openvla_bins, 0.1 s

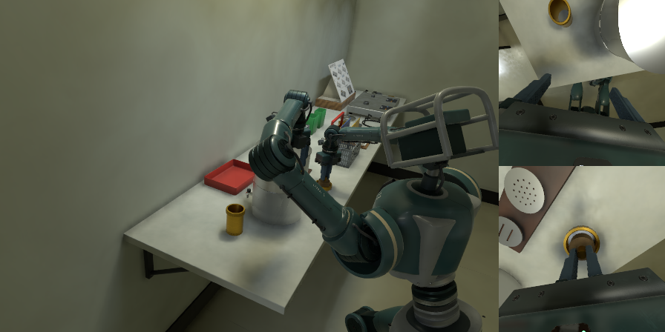R 341 48 1599, -6 90 44, 87 -17 47, 16. L 123 0 1113, -6 90 44, 80 -21 56, 110. Base. Camera 1574, 6 -90 -44

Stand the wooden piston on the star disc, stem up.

128 128 128 128 128 128 80 128 128 128 128 128 128 255 128 128 128
